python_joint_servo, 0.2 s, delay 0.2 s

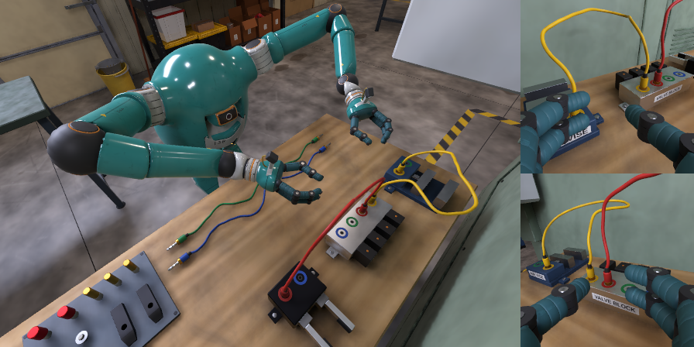R joints 133 67 -120 128 -18 -53 -137, 596 -50 128, 84 53 -12, 52 -85 -6, 32, tips 0 -25 146, 12 24 146, -12 24 147. L joints 125 96 -114 122 -33 -18 -141, 610 219 119, 82 -52 -23, -55 -84 -5, 32, tips 0 25 145, 12 -24 147, -12 -24 147. Torso joints 389. Base. Camera 787 -375 586, -52 42 -75, 68 73 -6
right.servo_j([2.320, 1.174, -2.093, 2.232, -0.312, -0.924, -2.396])
right.gripper.move(0.032)
right.move_thumb(0.000, -0.025, 0.146)
right.move_index(0.012, 0.024, 0.146)
right.move_middle(-0.012, 0.024, 0.147)
left.servo_j([2.176, 1.683, -1.994, 2.132, -0.576, -0.313, -2.456])
left.gripper.move(0.032)
left.move_thumb(0.000, 0.025, 0.145)
left.move_index(0.012, -0.024, 0.147)
left.move_middle(-0.012, -0.024, 0.147)
torso.move(0.389)
base.move(0.000, 0.000, 0.000)

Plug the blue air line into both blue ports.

right.servo_j([2.328, 1.665, -2.031, 2.193, -0.774, -0.054, -2.269])
right.move_thumb(0.000, -0.026, 0.145)
right.move_middle(-0.012, 0.025, 0.146)
left.servo_j([2.127, 1.735, -1.740, 1.981, -0.689, 0.366, -2.417])
left.gripper.move(0.033)
left.move_thumb(0.000, 0.026, 0.146)
left.move_middle(-0.012, -0.024, 0.146)
